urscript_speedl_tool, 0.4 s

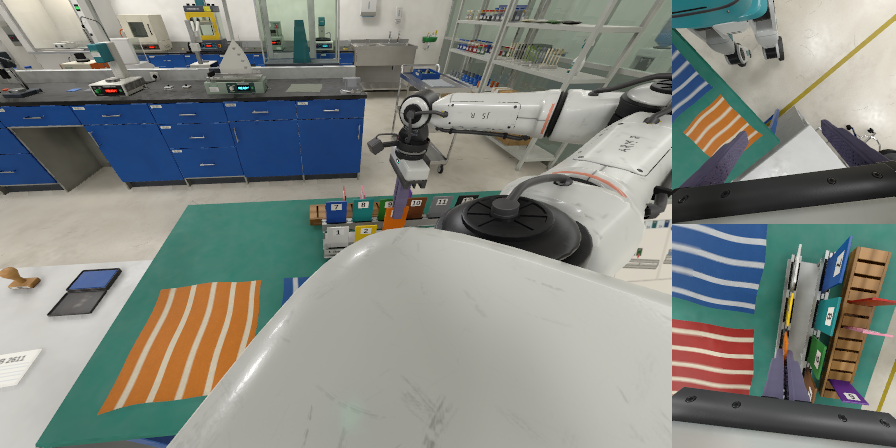R 162 398 488, 0 100 0, -8 0 100, 3. L -377 211 -79, 0 100 0, -47 0 -88, 128. Base. Head -62 42. Camera 549, 0 67 74, 100 0 0

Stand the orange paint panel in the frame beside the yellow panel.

speedl(in_tool([0.000, -0.001, 0.043, 0.00, 0.00, 0.00]), a=5) # right
rq_move(255) # right
speedl(in_tool([0.000, 0.000, 0.000, 0.00, 0.00, 0.00]), a=5) # left
rq_move(0) # left
set_base([0.000, 0.000, 0.000])
set_head([0.00, 0.00])
